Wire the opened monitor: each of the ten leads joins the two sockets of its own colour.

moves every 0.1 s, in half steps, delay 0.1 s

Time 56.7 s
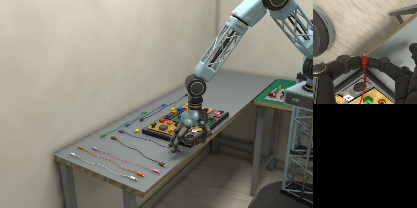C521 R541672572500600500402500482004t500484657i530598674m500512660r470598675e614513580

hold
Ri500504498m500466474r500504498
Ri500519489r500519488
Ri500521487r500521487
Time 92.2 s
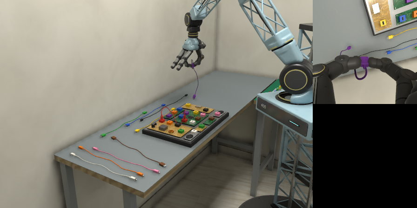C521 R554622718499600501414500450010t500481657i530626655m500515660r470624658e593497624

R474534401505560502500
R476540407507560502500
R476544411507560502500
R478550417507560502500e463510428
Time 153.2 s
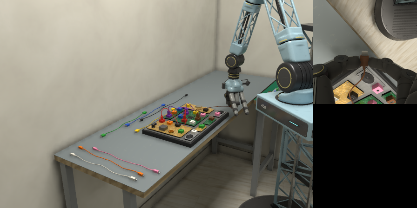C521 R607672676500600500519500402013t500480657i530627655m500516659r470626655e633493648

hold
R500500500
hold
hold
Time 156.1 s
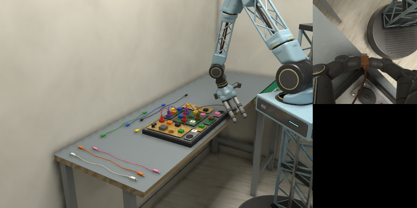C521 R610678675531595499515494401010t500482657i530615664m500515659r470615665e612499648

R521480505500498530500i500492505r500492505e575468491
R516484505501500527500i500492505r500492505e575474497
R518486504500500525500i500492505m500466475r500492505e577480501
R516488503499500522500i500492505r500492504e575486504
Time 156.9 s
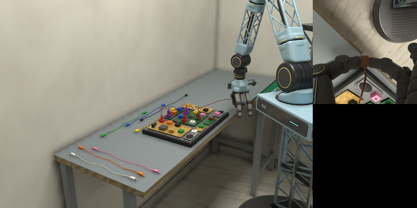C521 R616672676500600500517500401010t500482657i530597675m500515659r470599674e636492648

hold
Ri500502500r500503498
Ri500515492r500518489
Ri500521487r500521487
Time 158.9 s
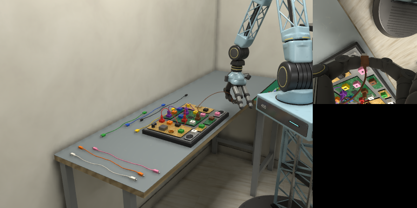C521 R604658667491599494539498408010t500482657i530626656m500515659r470626655e648485637

R462484477
R487498492497494503500
hold
hold
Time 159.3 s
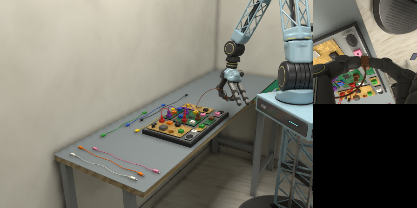C521 R596653662488599489551497414010t500482657i530626656m500515659r470626655e650484635

hold
hold
R497500499 B500500499
R495500498 B499500497
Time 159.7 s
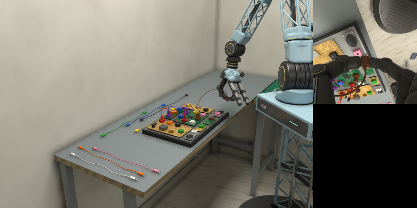C521 R596653662487599489551497414010t500482657i530626656m500515659r470626655e651485635

R495500498 B499500495
R497500497 B499500493
R494500494500498500500 B499500491
R491500492500496500500 B498500489
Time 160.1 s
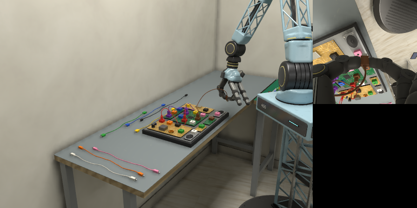C521 R596654662487599489550497413010t500482657i530626656m500515659r470626655e651485636

R489498491 B498500488
R486498490500496500500 B497500487
R483500487500496500500 B497500485
R480500486500494500500 B497500483
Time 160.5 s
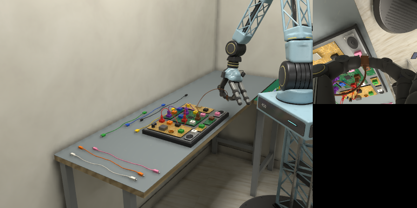C521 R597653663487599489549497413010t500482657i530626656m500515659r470626655e652485636

R480500484500494500500 B497500482
R477500483500494500500 B497500481
R476500481499494503500 B497500480
R474500479499492503500 B496500478
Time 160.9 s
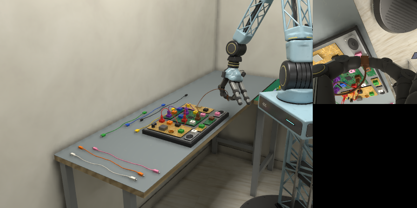C521 R598653664487599490548497412010t500482657i530626656m500515659r470626655e654485637

R471500478500492500500 B496500477
R469500477500492500500 B496500477
R469500477500492500500 B496500477
R469500477500490500500 B495500476
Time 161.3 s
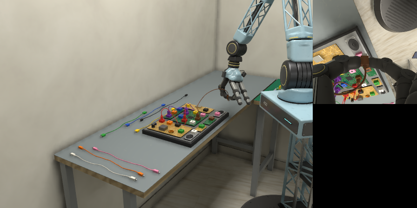C521 R598653665487599490547497412010t500482657i530626656m500515659r470626655e656485639

R468500475500490500500 B495500475
R467500473500490500500 B495500475
R467500473498490501500 B496500475
R466500474499490503500 B496500475
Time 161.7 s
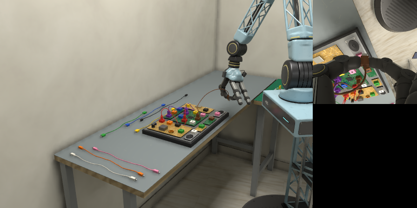C521 R599653665487599490547497412010t500482657i530626656m500515659r470626655e657485641

R466500476501492502500 B496500475
R466500474500490500500 B495500476
R466498474500490500500 B495500476
R468500475500490500500 B496500476
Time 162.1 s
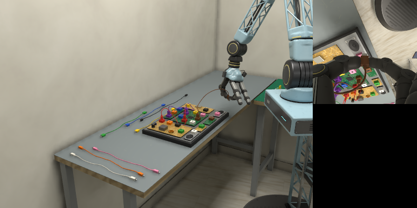C521 R599653665487599490547497412010t500482657i530626656m500515659r470626655e658485642

R468500475500490500500 B496500477
R468500475498492501500 B496500479
R471500476498492501500 B496500480
R471500476500492500500 B497500480
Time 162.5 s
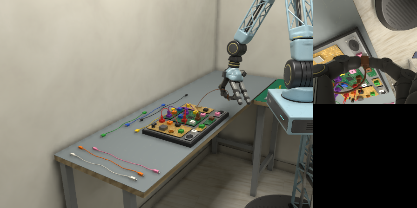C521 R599653665487599489547497412010t500482657i530626656m500515659r470626655e660486644

R471500478500492500500 B497500481
R474500479501492502500 B497500483
R476500481501492502500 B497500484
R478500480500492500500 B497500486
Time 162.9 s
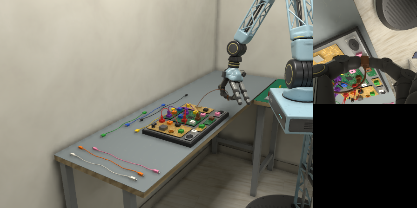C521 R598653665486599490548497412010t500482657i530626656m500515659r470626655e660486645

R479500482500494500500 B498500488
R481500483498494501500 B498500489
R483500487498494501500 B499500491
R485500488500496500500 B499500493
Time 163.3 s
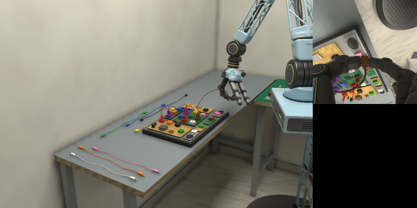C521 R597654664487598489549497413010t500482657i530626656m500515659r470626655e661486646

R488500489500496500500 B499500495
R492498490 B499500496
R496498495500498500500
R494500496
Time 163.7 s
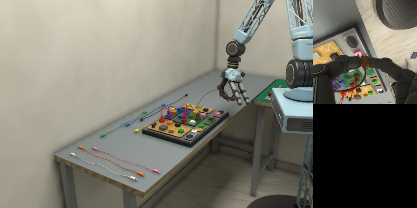C521 R597653663487598489550497413010t500482657i530626656m500515659r470626655e660486646

R494500496500498500500
R497500497
R499500498
hold
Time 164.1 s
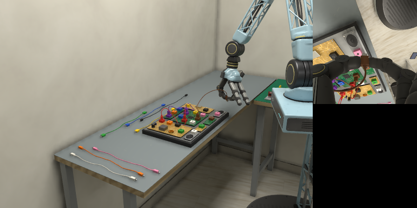C521 R596653662487599489551497414010t500482657i530626656m500515659r470626655e660486646

hold
R494494496499496503500
R485490488497492503500e516504509
R468488475494482506500e528516533
R449490463491472511500e538530561
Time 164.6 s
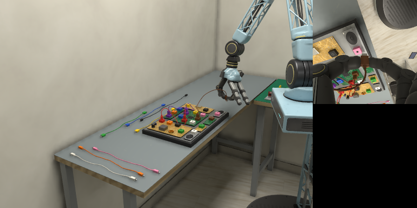C521 R594652660486598487554496416010t500482657i530626656m500515659r470626655e663487649

R431494452486464515500e529546585
R422504444482458517500
R428522451484462514500
R445538462487470511500
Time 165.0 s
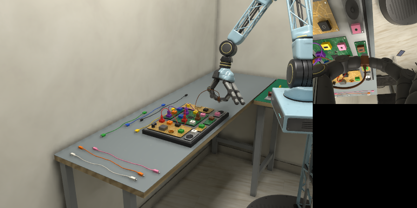C521 R581651650482595475573496432010t500482657i530626656m500515659r470626655e665495662

R466548476492482507500e474564577
R485550486495492504500e481554562
R496538495e491538541
R500522500e496522525
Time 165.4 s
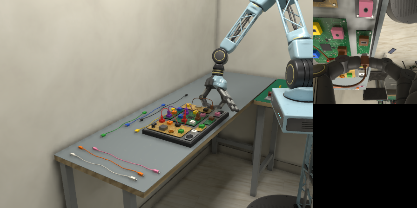C521 R573660644482592465583495444010t500482657i530626656m500515659r470626655e659508679

R500510500e499510511
hold
hold
hold
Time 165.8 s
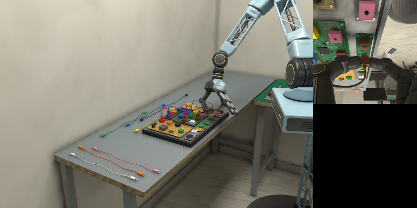C521 R573664644482592465583495444010t500482657i530626656m500515659r470626655e659511682

R499506503502500499500
R498514505504500499500e487506505
R495522504503502497500e482512510
R497524503503502497500e478512510
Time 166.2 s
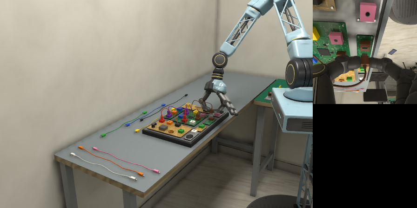C521 R573665645482593467583496444010t500482657i530626656m500515659r470626655e658512683

R497520503
R498512501
hold
hold
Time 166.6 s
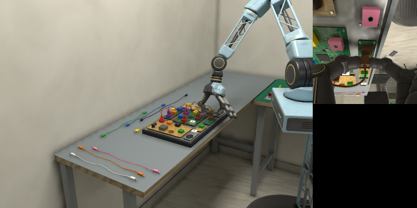C521 R572669645483593468582495443010t500482657i530626656m500515659r470626655e654514684

R502500499
R504496499
R505496496
R504498494
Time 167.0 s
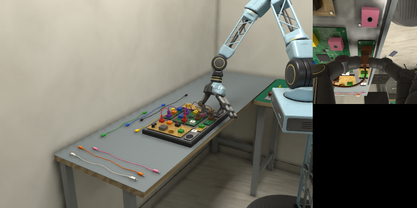C521 R572668645483593468582495443010t500482657i530626656m500515659r470626655e655513684

R503502497
R502506499
R500514500
R499518498
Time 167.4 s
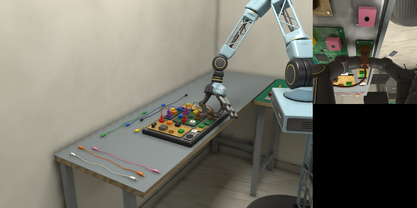C521 R573669645483593468582495443010t500482657i530626656m500515659r470626655e655513684

R499520496
R499522496
hold
hold
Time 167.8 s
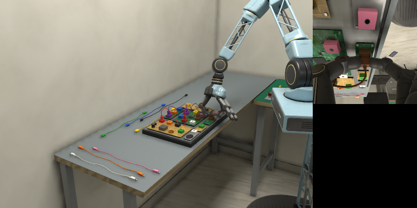C521 R573671644483593468582496443010t500482657i530626656m500516659r470626655e652514685

R499508498t500502500i500499500m500484492r500498502
R499502498t500493502m500507502
Rt500489502i500500499m500513502
Rt500486501i500504496m500518501
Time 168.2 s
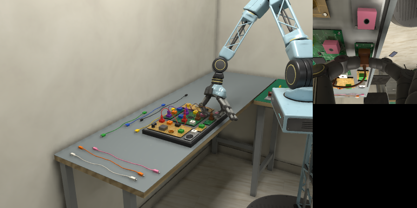C521 R573671644483593468582495443012t500480657i530622659m500515659r470625656e652514684

R500500500t500487501i500505496m500512500
R503494501t500495500m500503500
R504484505502500499500t500501500m500497500
R505474509i500501499
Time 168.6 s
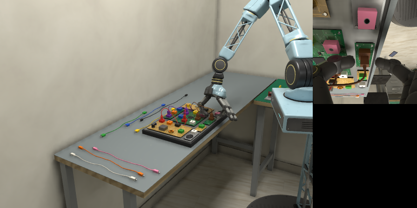C521 R573670644483593468582495443039t500468658i530624657m500530660r470624657e653513684

R510458511507500496500
R514446516512500492500
R512440515516502490500t500501500
R512444515518502490500
